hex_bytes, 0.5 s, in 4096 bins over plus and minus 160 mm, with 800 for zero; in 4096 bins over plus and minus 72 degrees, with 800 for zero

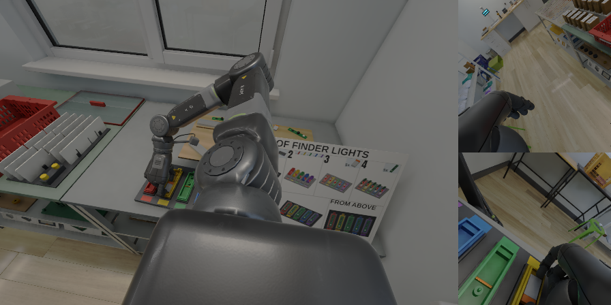R -195 570 348, 0 100 0, -20 0 -98, 22, tips 17 21 107, 17 71 108, 6 45 62, -10 42 56, -22 42 51. L -522 78 -143, 0 100 0, 99 0 -15, 96, tips 15 12 123, 21 -106 124, 4 -106 125, -13 -107 122, -28 -104 102. Base. Head -81 47. Camera 601, 3 74 68, 100 -4 0

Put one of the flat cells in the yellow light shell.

80A800804800800800C3F8047B881C7F385981C800800800800800800800800800800800800800800800000800800800800800800800800800800800800800800800800800800800800
